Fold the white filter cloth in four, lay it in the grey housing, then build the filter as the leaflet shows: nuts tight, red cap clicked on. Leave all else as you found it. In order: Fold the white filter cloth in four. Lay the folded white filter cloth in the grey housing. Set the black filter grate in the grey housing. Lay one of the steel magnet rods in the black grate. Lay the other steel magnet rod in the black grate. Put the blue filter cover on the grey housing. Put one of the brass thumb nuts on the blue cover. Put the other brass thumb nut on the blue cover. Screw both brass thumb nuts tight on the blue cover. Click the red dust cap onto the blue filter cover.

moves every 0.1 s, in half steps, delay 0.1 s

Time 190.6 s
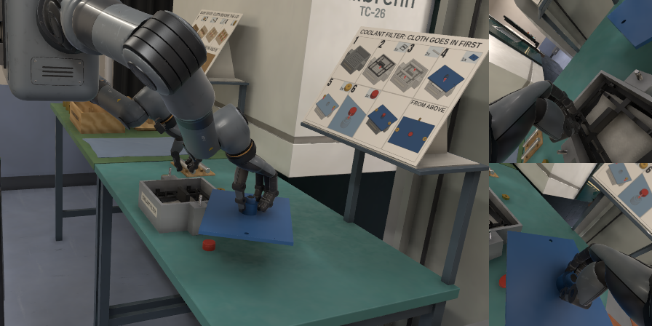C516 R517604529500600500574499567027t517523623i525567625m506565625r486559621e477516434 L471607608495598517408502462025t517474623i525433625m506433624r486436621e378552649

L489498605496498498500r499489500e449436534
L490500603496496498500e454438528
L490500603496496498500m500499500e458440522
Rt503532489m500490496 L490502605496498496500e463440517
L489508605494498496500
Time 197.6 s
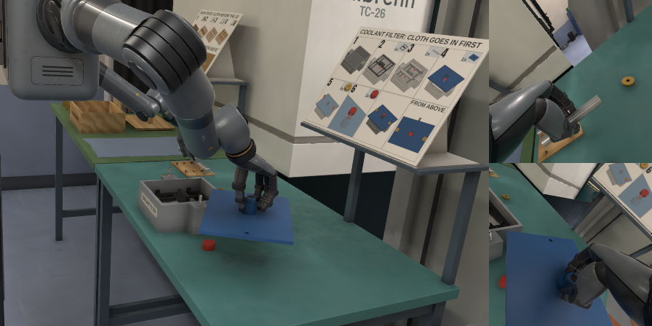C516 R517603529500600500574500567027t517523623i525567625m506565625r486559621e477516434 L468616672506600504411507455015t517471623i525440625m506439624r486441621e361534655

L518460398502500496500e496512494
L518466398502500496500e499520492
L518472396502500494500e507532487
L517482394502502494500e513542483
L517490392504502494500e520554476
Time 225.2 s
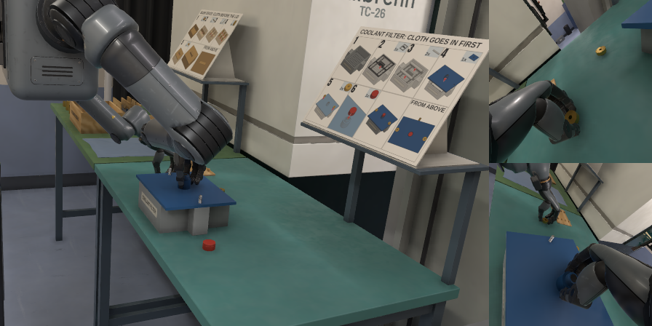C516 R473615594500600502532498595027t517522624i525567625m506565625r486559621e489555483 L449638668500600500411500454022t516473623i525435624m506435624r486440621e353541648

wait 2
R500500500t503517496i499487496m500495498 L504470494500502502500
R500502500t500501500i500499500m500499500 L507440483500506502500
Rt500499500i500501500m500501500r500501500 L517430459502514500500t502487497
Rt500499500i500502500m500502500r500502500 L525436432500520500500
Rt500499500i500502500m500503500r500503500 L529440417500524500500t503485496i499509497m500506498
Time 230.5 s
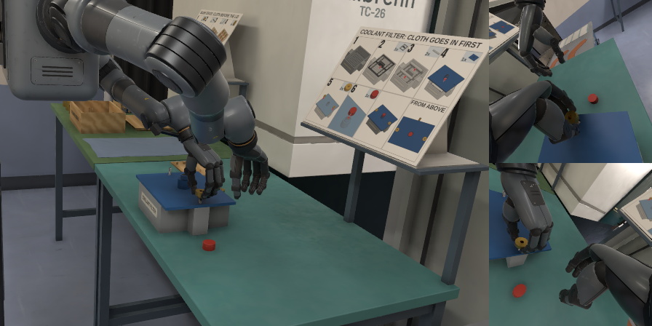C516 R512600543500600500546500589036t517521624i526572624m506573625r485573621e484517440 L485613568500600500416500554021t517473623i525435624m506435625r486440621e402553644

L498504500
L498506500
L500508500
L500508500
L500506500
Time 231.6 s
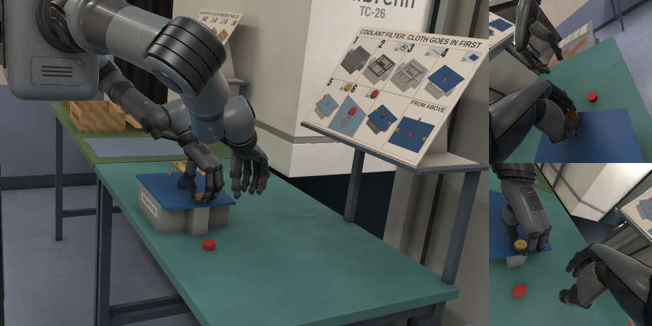C516 R512600543500600500546500589036t517521624i526572624m506573625r485573621e484517440 L485616568500600500416500554021t517473623i525435624m506435625r486440621e401554643

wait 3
L498500498t501485496i499508498m500506498
L498502498t500494499i500503499m500503499
Lt500501500i500499500m500499500
Lt500501500r500499500
Lt500501500i500498500m500498500r500497500
L500496500t500502500i500498500m500498500r500496500
L500468500t501504500i500496500m500495500r499494500
L500438504t500509499i501490500m500489499r499490500
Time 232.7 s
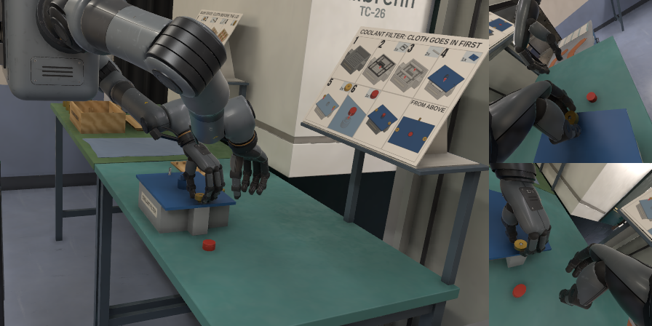C516 R512600543500600500546500589036t517521624i526572624m506573625r485573621e484517440 L485615568500600500416500554027t517476624i525432624m506432625r486437621e401554643

L504426526500494500500t500512500i501486501m500486500r499484500
L508434553500486500500i501490500m500490500r499485500
L511460581500478500500
L514486599500474500500
L515498605500474500500i500499500
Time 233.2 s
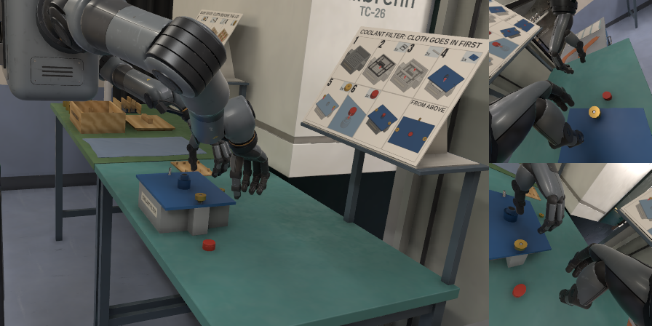C516 R512600543500600500546500589036t517521624i526572624m506573625r485573621e484517440 L487600584500600500409500541053t517488624i527419624m506418625r484418621e396545651

L517500607500472500500
L517500605502472502500e471472518
L517500605502472500500e475472516
L517500605500472500500
L515500607500472500500
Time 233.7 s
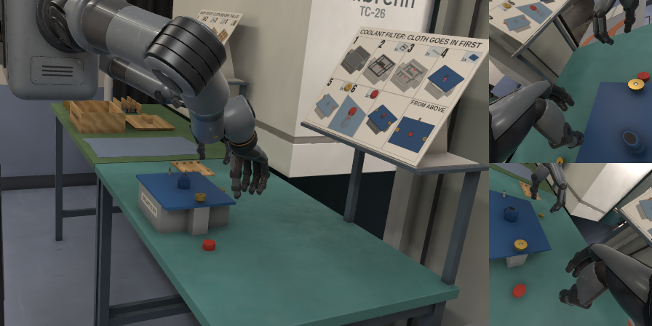C516 R512600543500600500546500589036t517521624i526572624m506573625r485573621e484517440 L492600613500600500401500516054t517489624i527418625m506418625r484418621e388538656

L515498605502474500500
L515500605502474500500
L514504603500474500500
L514514595500474500500
L510536569502482500500
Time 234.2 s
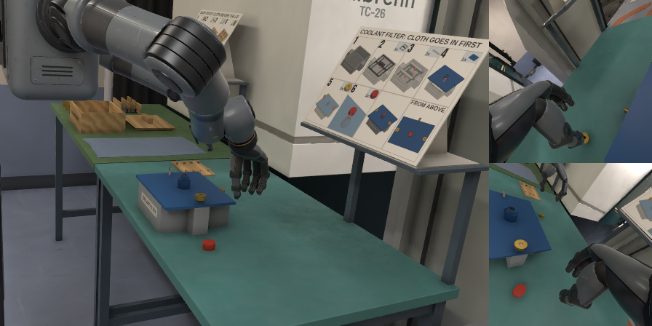C516 R512600543500600500546500589036t517521624i526572624m506573625r485573621e484517440 L496601641500600500400500492054t517489624i527418625m506418625r484418621e385535657

L505558538502490500500
L503570514
L500574502
L498576498
L500574498e511534481
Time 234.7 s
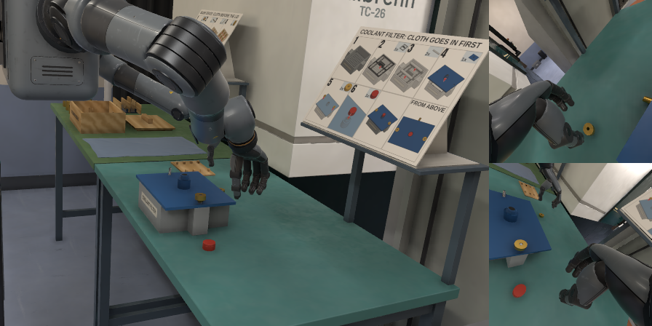C516 R512600543500600500546500589036t517521624i526572624m506573625r485573621e484517440 L496620646499600500401499487054t517489624i527418625m506418625r484418621e387544653

L500568500e511530481
L500556500e509528481
L500534498e505518488
L500510500e502506496
hold
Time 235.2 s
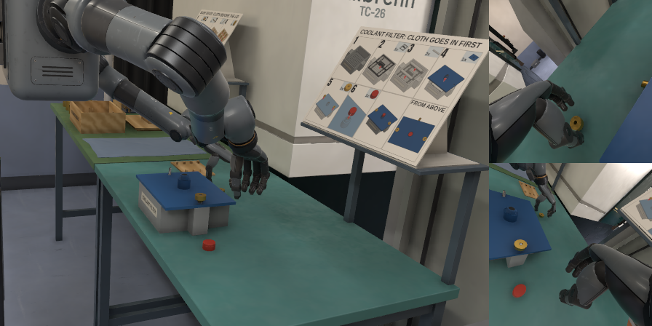C516 R512600543500600500546500589036t517521624i526572624m506573625r485573621e484517440 L496631646499600501401500488054t517489624i527418625m506418625r484418621e390550649

hold
hold
L500500500
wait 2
L500502500t500495500i500505500m500505500r500505500
L498508502
L498510502t500495500i500505500m500505500r500505500
L500512502498498500500i500501500m500501500
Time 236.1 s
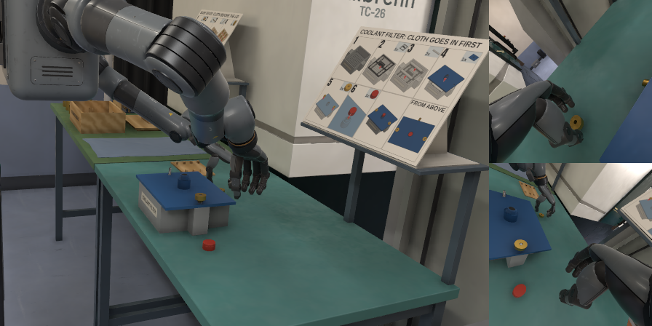C516 R512600543500600500546500589036t517521624i526572624m506573625r485573621e484517440 L496633646500600501401500488045t517484624i526423625m506423625r485423621e390550649

L500512502t501491499i500505500m500502500
L498510504t500499500i500501500m500501500
L498510502500500498500
L500510502
L500512502i500499500
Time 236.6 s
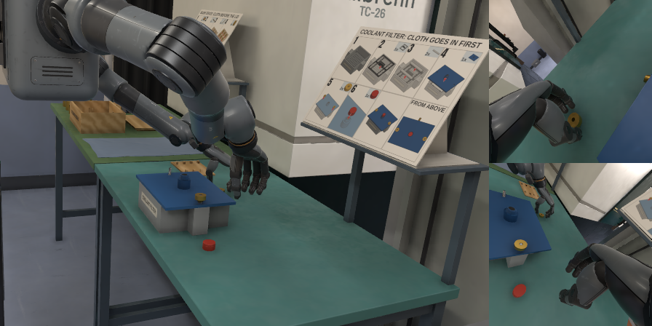C516 R512600543500600500546500589036t517521624i526572624m506573625r485573621e484517440 L496636646500600500401500487041t517482624i526425625m506424625r485424621e390551648

L500512502
L500512500
L500510500
L500510500
L500500500
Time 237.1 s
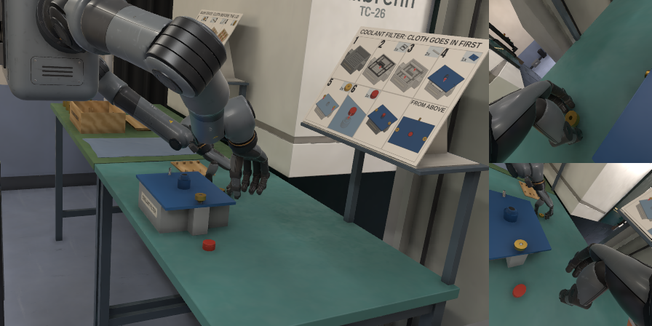C516 R512600543500600500546500589036t517521624i526572624m506573625r485573621e484517440 L496638647500600500401500487042t517483624i526424625m506424625r485424621e391553647

hold
hold
hold
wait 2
Lt500498500i500501500m500501500r500501500
Lt500494500i500505500m500505500r500505500
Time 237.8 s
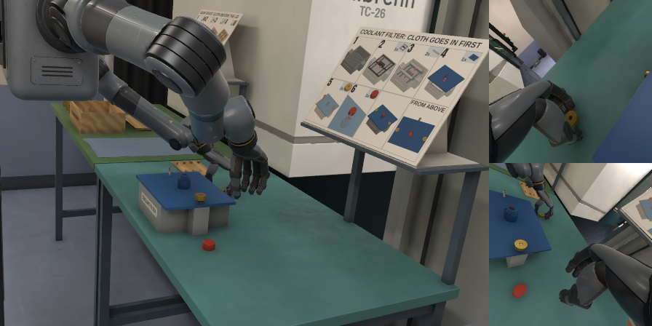C516 R512600543500600500546500589036t517521624i526572624m506573625r485573621e484517440 L496638647500600500401500487042t517483624i526424625m506424625r485424621e391553647

hold
Lt500495500i500505500m500505500r500505500
Lt500495500i500505500m500505500r500504500
L500500500t500495500i500505500m500505500r500504500
Lt500495500i500505500m500505500r500504500
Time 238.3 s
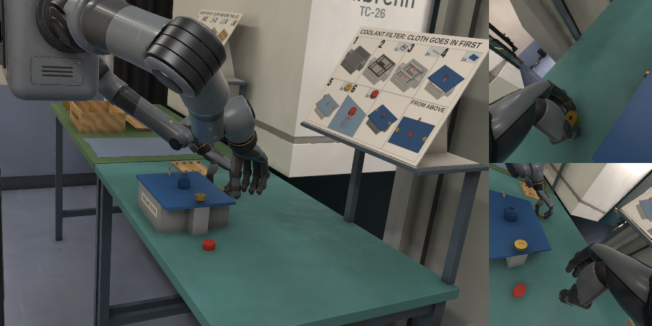C516 R512600543500600500546500589036t517521624i526572624m506573625r485573621e484517440 L496638647500600500401500487027t517476624i525432625m506432625r485431621e391553647

Lt500495500i500505500m500505500r500504500
Lt500500499i500501500m500505500r500504500
Lt501493498i500503499m500501499r501506500
Lt501485496i499507498m500502498
Lt502478494i499510497m500504498
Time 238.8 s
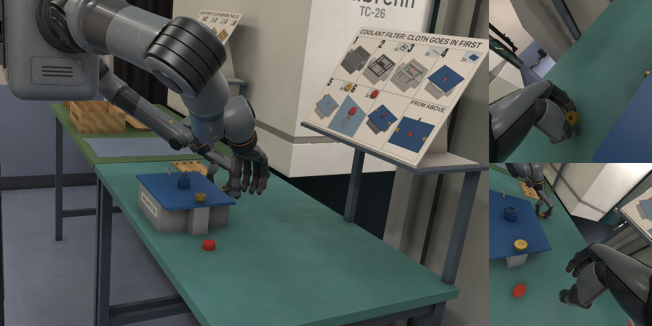C516 R512600543500600500546500589036t517521624i526572624m506573625r485573621e484517440 L496638647500600500401500487023t517474623i525434625m506435625r486438621e391553647

Li499511497
Lm500507498r500501500
Lt503482495
Li499512496
hold
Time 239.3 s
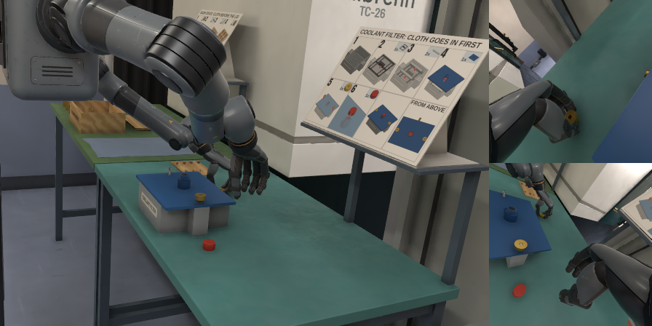C516 R512600543500600500546500589036t517521624i526572624m506573625r485573621e484517440 L496638647500600500401500487021t516472623i525434625m506434625r486440621e390553647

hold
L498476498
L496446496500498500500
L485420491500490500500
L472408482500482500500
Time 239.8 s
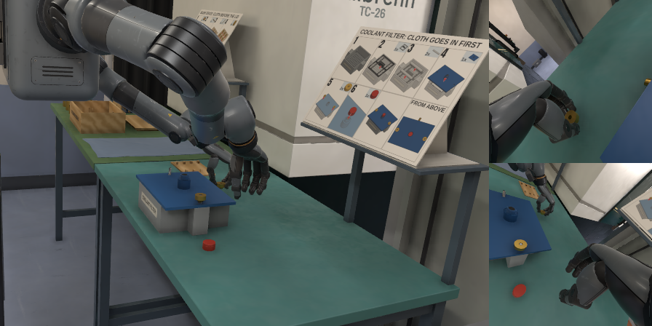C516 R512600543500600500546500589036t517521624i526572624m506573625r485573621e484517440 L495628646500600500401500483021t516472623i525435624m506435625r486440621e386550650

L460408473500476500500
L451416466500470502500e453480512
L447438462500466502500
L445460460498464502500
L445478460498462502500
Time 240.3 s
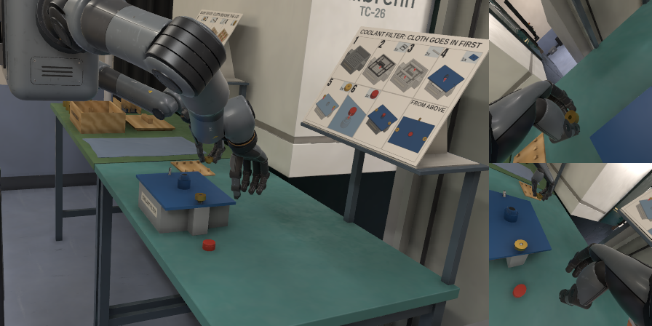C516 R512600543500600500546500589036t517521624i526572624m506573625r485573621e484517440 L483610638500600500408501460021t516472623i525435624m506435625r486440621e376546652

L445488462500462500500
L443496461500462500500
L442498459500462502500e478526478
L442498459500462502500e484526477
L442496459500462502500
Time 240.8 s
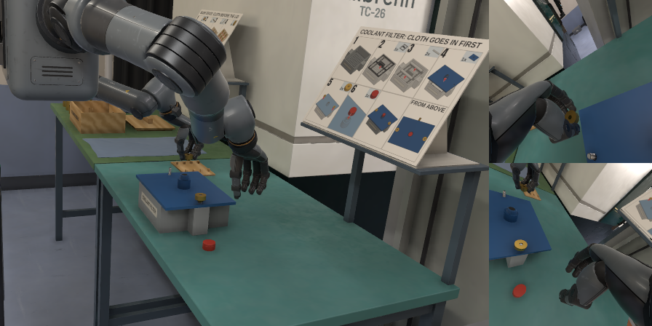C516 R512600543500600500546500589036t517521624i526572624m506573625r485573621e484517440 L467607627501600500430501428021t516472623i525435624m506435625r486440621e366553646

L449498464500468502500
L462498471500474502500
L477500484500484502500
hold
L498502498
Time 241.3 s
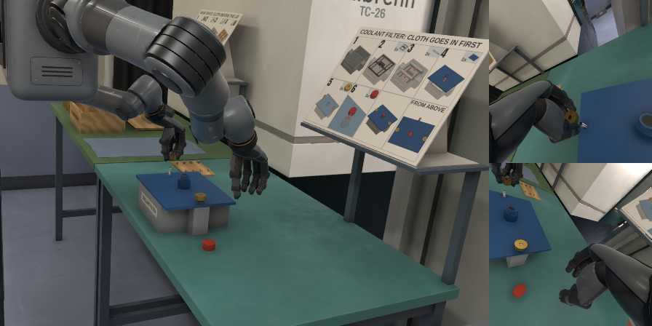C516 R512600543500600500546500589036t517521624i526572624m506573625r485573621e484517440 L458606621500600500446500416021t516472623i525435624m506435625r486440621e364558641

hold
hold
hold
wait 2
L502504498
L500510498
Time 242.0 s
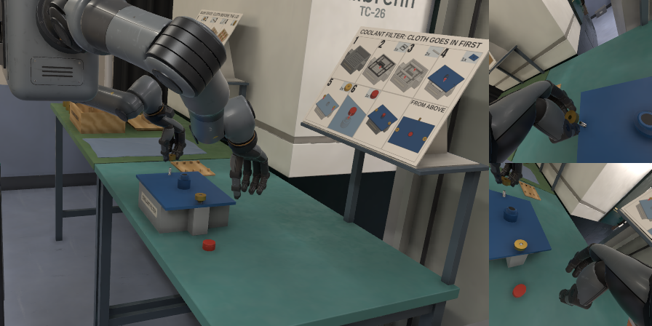C516 R512600543500600500546500589036t517521624i526572624m506573625r485573621e484517440 L458606620500600500446500416021t516472623i525435624m506435625r486440621e364558641

L500512498
L500510498
L500510498
L500510498t504481495i499511497m500507497
L500510498
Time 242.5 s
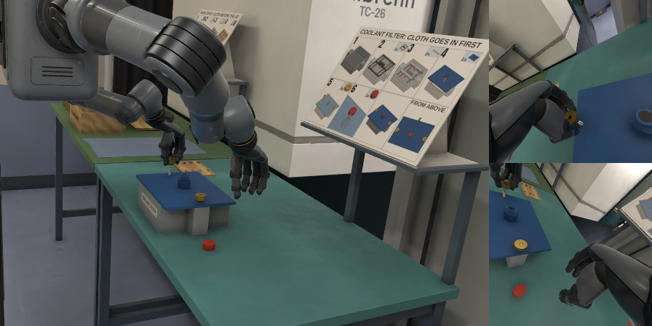C516 R512600543500600500546500589036t517521624i526572624m506573625r485573621e484517440 L458610620500600500446500416021t516472623i525435625m506435625r486440621e364559640

L498510500
L498508500
hold
L500502500
L500504500
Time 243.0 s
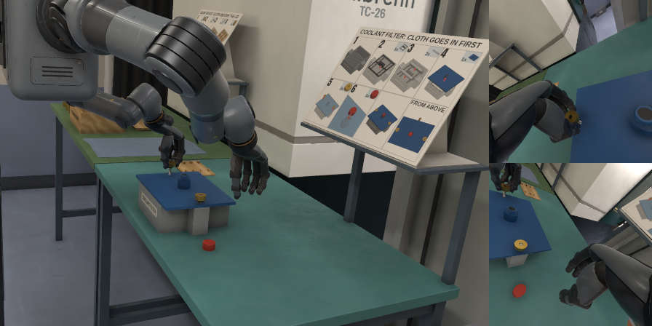C516 R512600543500600500546500589036t517521624i526572624m506573625r485573621e484517440 L458611620500600500446500416021t518472624i525434625m506435624r486440621e364560639

hold
L500504498
hold
L500498500
hold
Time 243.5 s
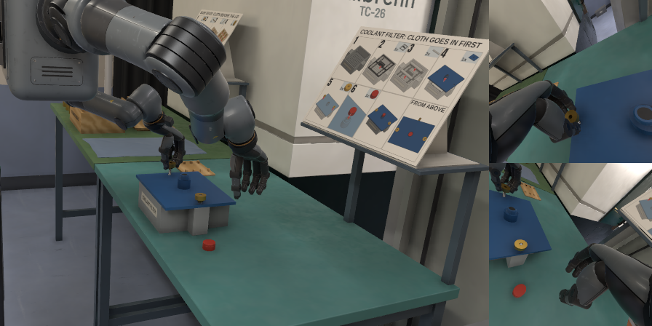C516 R512600543500600500546500589036t517521624i526572624m506573625r485573621e484517440 L458612620500600500446500416021t518472624i525434625m506435624r486440621e364560639

L500500500t501482495
hold
hold
hold
hold
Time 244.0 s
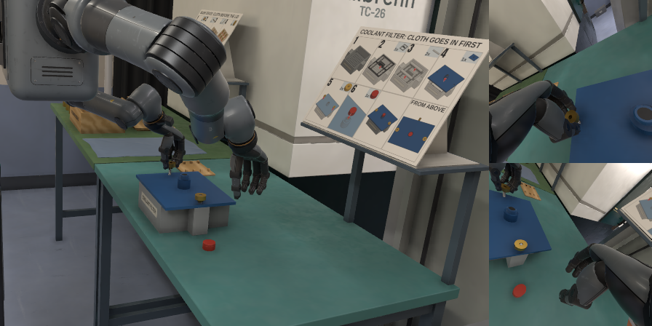C516 R512600543500600500546500589036t517521624i526572624m506573625r485573621e484517440 L458612620500600500446500416021t517472624i525434625m506435624r486440621e364560639

L498500500
hold
L498502502
L500502502
L502500502
L506500500
L504500498
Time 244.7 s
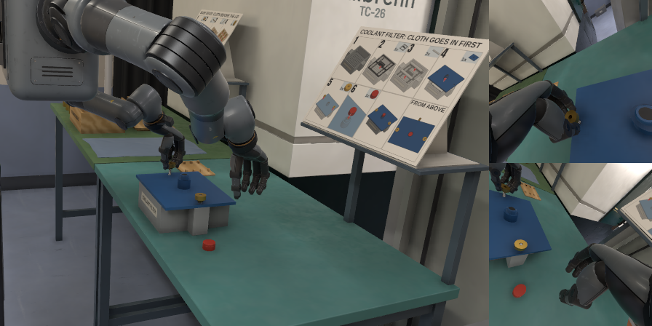C516 R512600543500600500546500589036t517521624i526572624m506573625r485573621e484517440 L458612620500600500446500416021t517472624i525435625m506435624r486440621e364560639

L502500494
L500502494
L498502494
L496500496
L494500498
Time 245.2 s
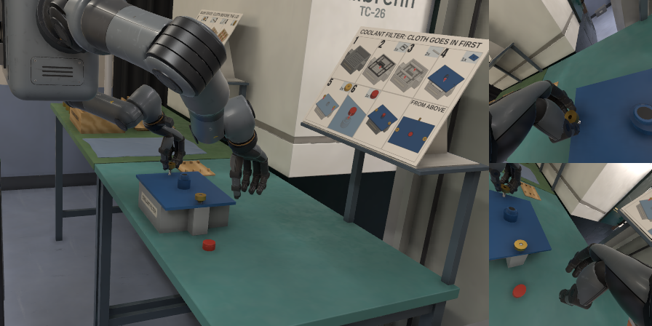C516 R512600543500600500546500589036t517521624i526572624m506573625r485573621e484517440 L458612620500600500446500416021t516472624i525434625m506434624r486440621e364560639

hold
L496502502
L500502502498498500500
L502500502
L502500502500500500500
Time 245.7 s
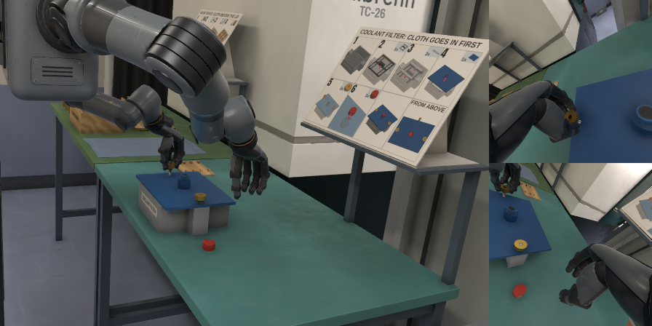C516 R512600543500600500546500589036t517521624i526572624m506573625r485573621e484517440 L458613620500600500446499416021t516472624i525434625m506434624r486440621e363560639

hold
hold
hold
hold
L500502500
L500506500
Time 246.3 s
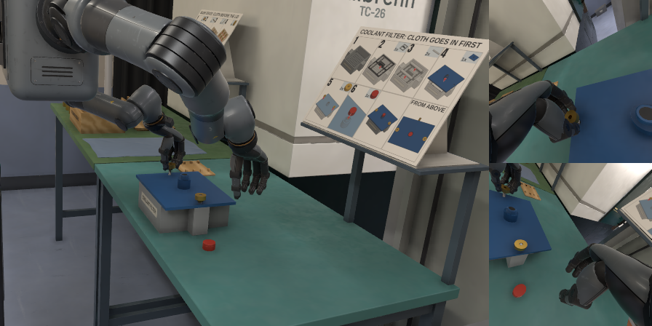C516 R512600543500600500546500589036t517521624i526572624m506573625r485573621e484517440 L458613620500600500446500416021t516472624i525434625m506434624r486440621e363560639

L500508500
L500508500
L500508500
L500508500
L500506500
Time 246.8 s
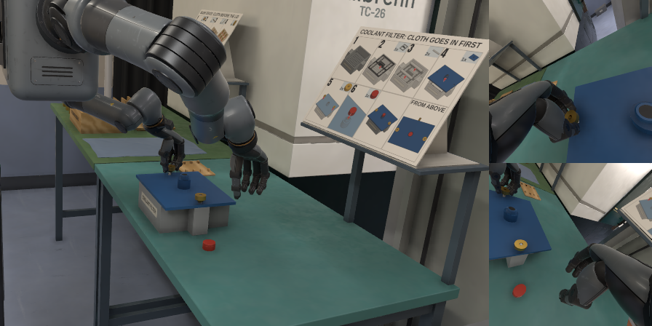C516 R512600543500600500546500589036t517521624i526572624m506573625r485573621e484517440 L458615620500600500446500416021t516472624i525434625m506434624r486440621e363560638

L500506500t504482494i499512496
L500506500
L500508500
L500510500
L500500500500500500500
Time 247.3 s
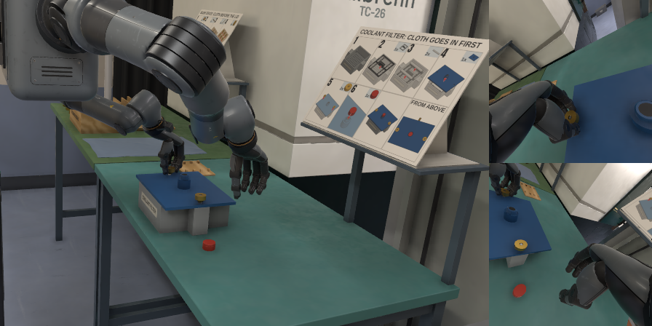C516 R512600543500600500546500589036t517521624i526572624m506573625r485573621e484517440 L458616620500600500446500416021t517473623i525435624m506435624r486440621e363561638

hold
hold
hold
hold
hold
R491502509500488500500t500498500i500502500m500501499r500502500
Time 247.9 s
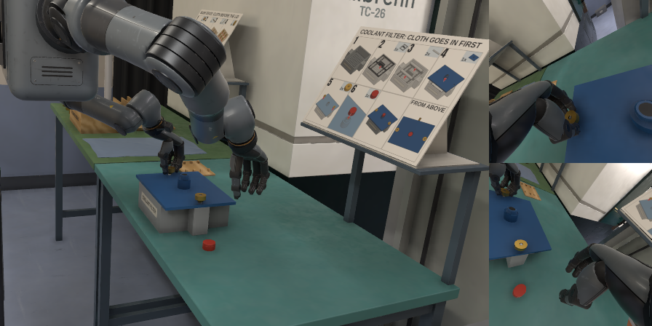C516 R512600543500600500546500589036t517521624i526572624m506573625r485573621e484517440 L458616620500600500446500416021t517473623i525435624m506435624r486440621e363561638

R482504520500476500500t500496500i500505500m500504499r500505500
R474506528500470500500m500504500
R468508531500464500500
R468508531500462500500
R469508533500462500500
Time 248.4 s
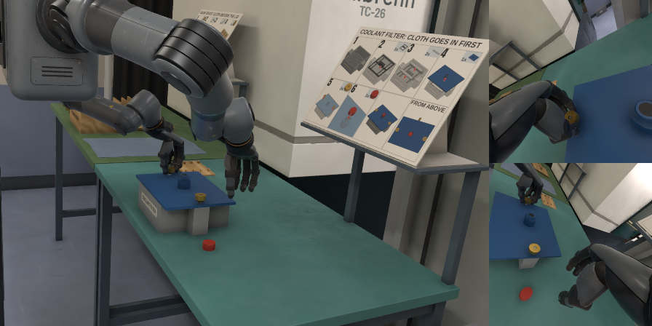C516 R505602549501600500522500598044t517517624i526577624m506577625r485577621e488518445 L458616620500600500446500416021t517473623i525435624m506435624r486440621e363561638

R468508531500462500500
R466508531500462502500
R469506533500462502500
R469506533500462500500
R468508531500462500500
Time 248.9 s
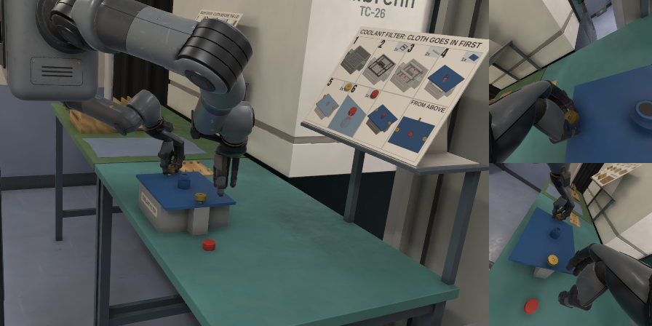C516 R497604558500600500486500599044t517517624i526577624m506577625r485577621e496517455 L458616620500600500446500416021t517473623i525435624m506435624r486440621e363561638

R468508531500462500500
R468508531500462500500
R468508531500464500500e522500552
R474506526500470500500e518500547
R482504520500478500500
